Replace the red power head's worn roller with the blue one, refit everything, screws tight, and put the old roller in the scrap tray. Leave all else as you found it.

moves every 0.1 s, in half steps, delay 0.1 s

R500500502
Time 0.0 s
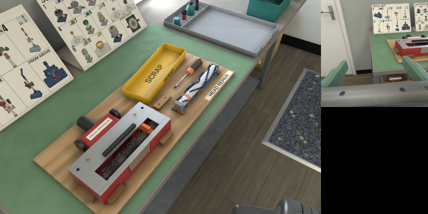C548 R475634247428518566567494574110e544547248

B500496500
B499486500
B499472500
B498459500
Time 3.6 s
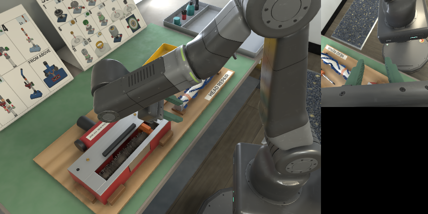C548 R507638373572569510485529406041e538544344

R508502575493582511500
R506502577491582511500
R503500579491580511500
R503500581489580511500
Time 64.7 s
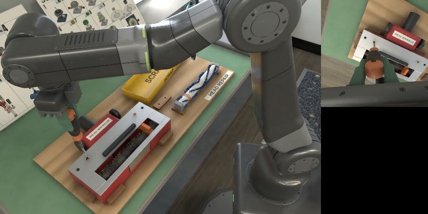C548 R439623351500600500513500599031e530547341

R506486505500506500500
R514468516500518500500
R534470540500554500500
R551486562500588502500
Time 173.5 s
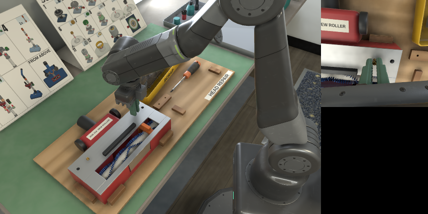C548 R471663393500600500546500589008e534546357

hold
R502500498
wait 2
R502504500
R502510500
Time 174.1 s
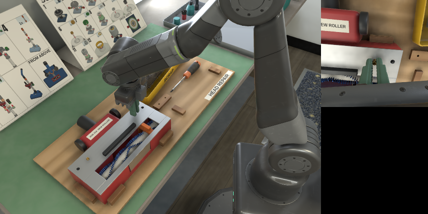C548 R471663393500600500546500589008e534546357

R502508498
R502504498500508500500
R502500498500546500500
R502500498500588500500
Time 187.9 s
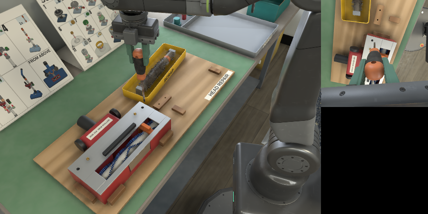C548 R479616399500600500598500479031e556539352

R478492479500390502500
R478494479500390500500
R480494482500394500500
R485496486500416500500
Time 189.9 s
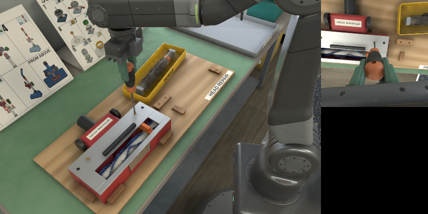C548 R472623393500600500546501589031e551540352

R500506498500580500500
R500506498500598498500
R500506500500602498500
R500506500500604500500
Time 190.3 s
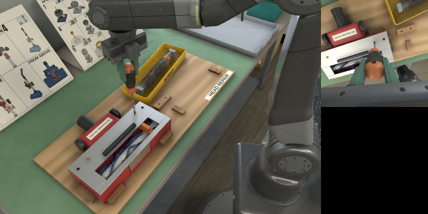C548 R471624393500600500583500556031e551540352

R500506500500604500500
R500506500500604500500
R500506500500602500500
R500506500500602500500
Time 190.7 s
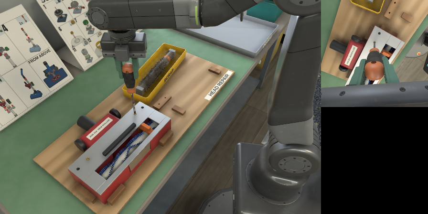C548 R471624393500600500598500482031e551540352

R500506500500604500500
R500506500500604500500
R500506500500602500500
R500506502500602500500
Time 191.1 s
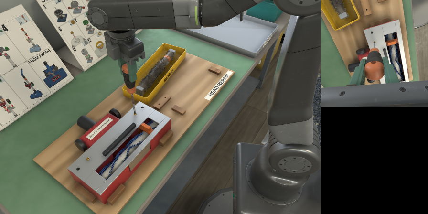C548 R471624393500600500559500419031e551540352

R502506502500596500500
R502506500500562500500
hold
hold
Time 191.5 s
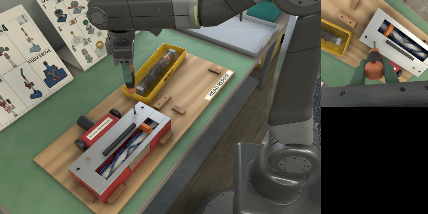C548 R471624393500600500499500400031e550540352

hold
R502506500500546500500
R502506500500590500500
R502506500500606500500
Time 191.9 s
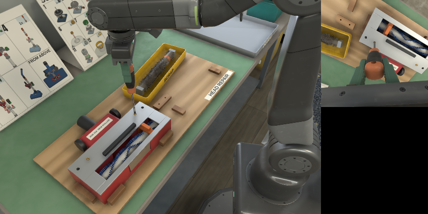C548 R471624393500600500485500401031e551540352

R502506500500608500500
R502506500500608500500
R502506500500608500500
R502506500500608500500
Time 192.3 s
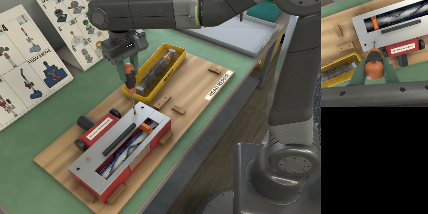C548 R471624393500600500419500442031e551540352

R502506500500608500500
R502506500500608500500
R502506500500606500500
R502506500500606500500
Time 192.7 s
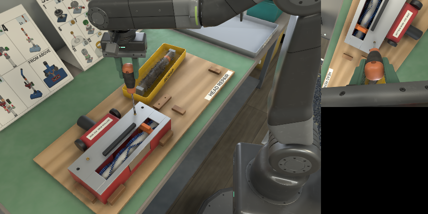C548 R471624393500600500402500518031e551540352

R502506500500608500500
R502506500500608500500
R502506500500608500500
R502506498500608500500
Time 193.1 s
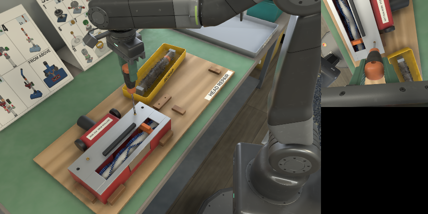C548 R472624393500600500444500583031e551540352

R502506498500600500500
R500506498500564498500
R500506500500524498500
hold
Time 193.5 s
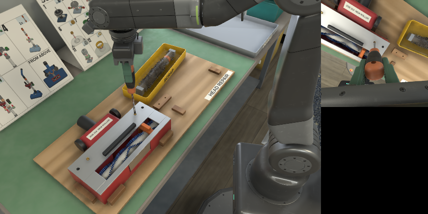C548 R472624393500600500508500600031e551540352

hold
R502498498502494500500
R502490498502482500500
R502490498500444500500
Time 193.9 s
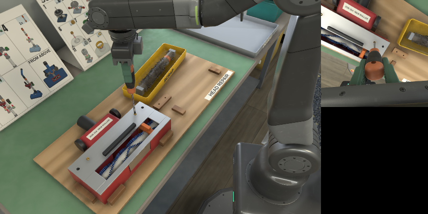C548 R472624393500600500506500600031e551540352

R502494500500406500500
R502498500500388500500
R502498500500384500500
R502498500500384500500
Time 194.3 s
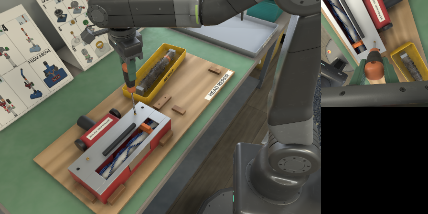C548 R472623393500600500440500580031e551540352

R502498500500384500500
R502498500500384500500
R500500500500384500500
R500500500500382500500
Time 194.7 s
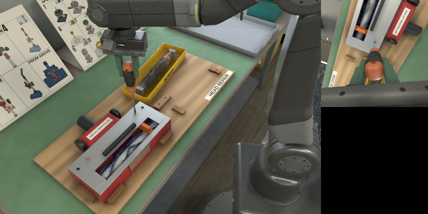C548 R472623393500600500400500506031e551540352

R500498498502382500500
R500498498502384500500
R500498498500384500500
R500500500500384500500
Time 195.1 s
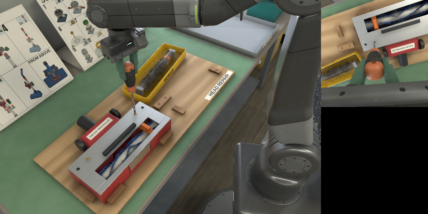C548 R471623393500600500432500427031e551540352

R502500500500384500500
R502498498500384500500
R502498498500384500500
R500498498502382500500
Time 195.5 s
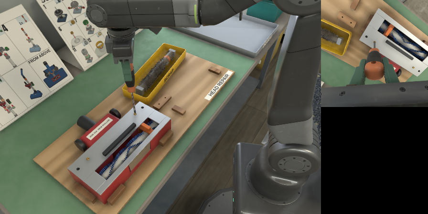C548 R471623393500600500513500401031e551540352

R500498496502382500500
R502498496500384500500
R504500498500384500500
R504500500500384500500
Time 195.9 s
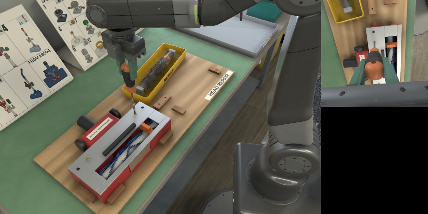C548 R471623393500600500585500447031e551540352

R502500498500392500500
R502506498500432500500
R502514498500484500500
R502510500500546500500
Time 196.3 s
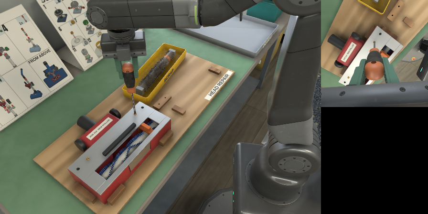C548 R471624393500600500600500506031e551540352

R502506500500594500500
R500506500500614500500
R500506500500618500500
R500506500500620500500
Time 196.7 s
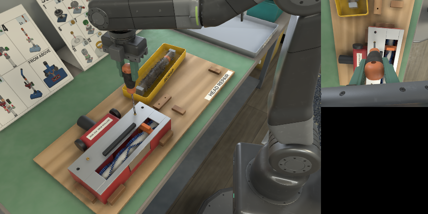C548 R471624393499600500582501443031e551540352

R500506502498620500500
R502506502498620500500
R502506500500620500500
R502506500500620500500
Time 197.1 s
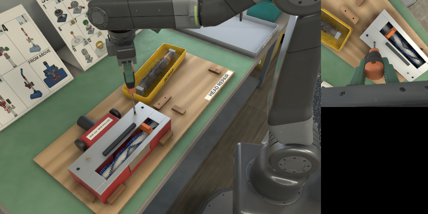C548 R471624393499600500508500400031e550540352

R502506500500620500500
R502506500500622500500
R502506500500620500500
R502506500498620500500
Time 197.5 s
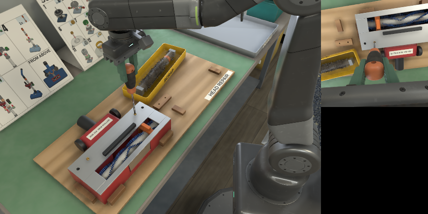C548 R471624393499600500427500431031e551540352

R502506500498620500500
R502506498500620500500
R502506498500620500500
R502506498500620500500
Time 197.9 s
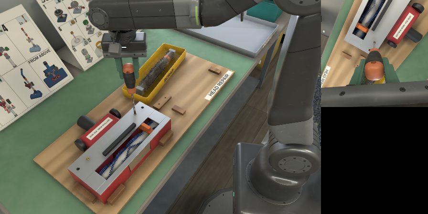C548 R472624393500600500401500513031e551540352

R502506498498620500500
R502506498498620500500
R502506498500622500500
R500506498500622498500
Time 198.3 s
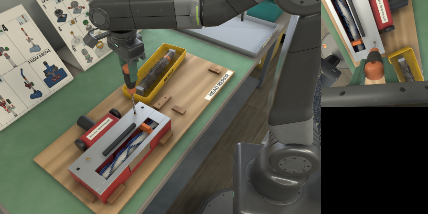C548 R472624393499600500447500585031e551540352

R500506498498612498500
R502506498500570500500
R502506498500526500500
hold
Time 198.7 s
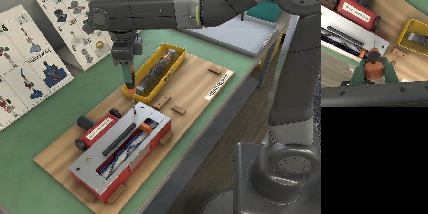C548 R472624393499600500509500600031e551540352

hold
R502498500500496500500
R502490500500484500500
R502488500500444498500
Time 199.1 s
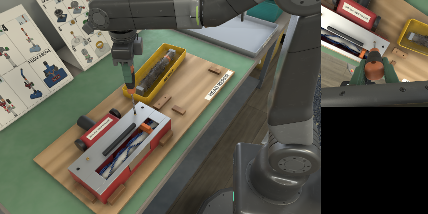C548 R472624393500600500506500600031e551540352

R502494500500404500500
R502500500500388500500
R502498500500384500500
R502498500500384500500
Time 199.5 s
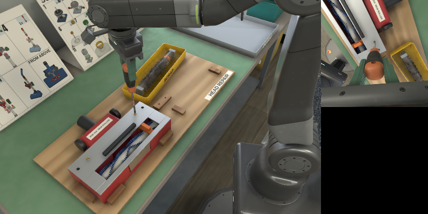C548 R472623393500600500440500580031e551540352

R502498500500384500500
R500500500500384500500
R500500500500384500500
R500498500500384500500
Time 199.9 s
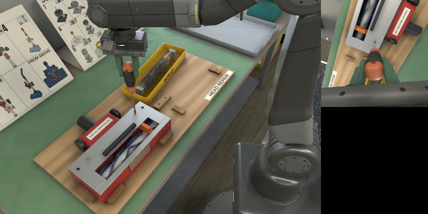C548 R472623393500600500400500505031e551540352

R500498498500384500500
R500498498500382500500
R500500498502382500500
R502500498502384500500
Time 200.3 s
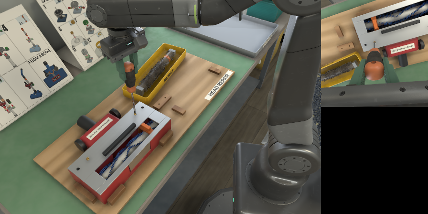C548 R471623393500600500432500426031e551540352

R502498498500384500500
R500498498500384500500
R500498498500384500500
R502498498500384500500
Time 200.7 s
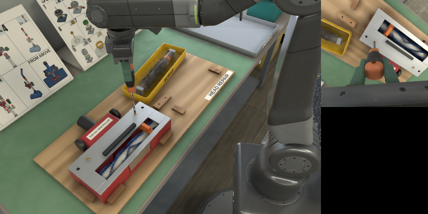C548 R471623393500600500513500401031e551540352

R502498498500384500500
R502500498500382500500
R502500498502382500500
R502498498502384500500
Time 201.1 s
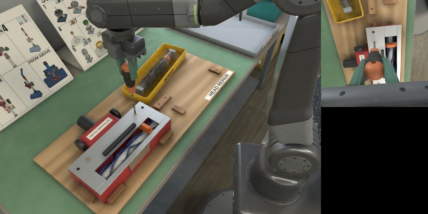C548 R471623393500600500585500447031e551540352

R502498498500392500500
R502508498500432500500
R502514500500484500500
R502510500500546500500
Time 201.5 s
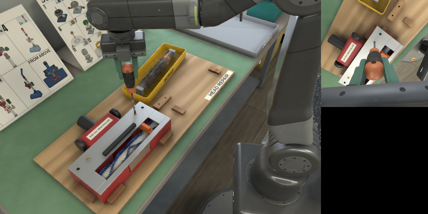C548 R471624393500600500600500507031e551540352

R502508500500594500500
R502506500500614500500
R500506500500618500500
R500506502498620500500
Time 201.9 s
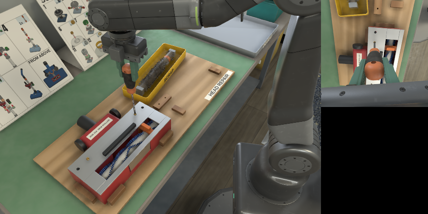C548 R471624393499600500582501443031e551540352

R500506502498620500500
R502506500500620500500
R502506500500620500500
R502506500500620500500
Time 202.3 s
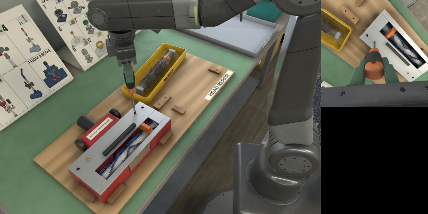C548 R471624393499600500508500400031e550540352

R502506500500620500500
R502506500500620500500
R502506500500620500500
R502506500498620500500
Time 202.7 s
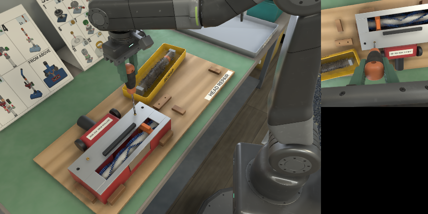C548 R471624393500600500428500431031e551540352

R502506500498620500500
R502506498500620500500
R502506498500620500500
R502506498500620500500
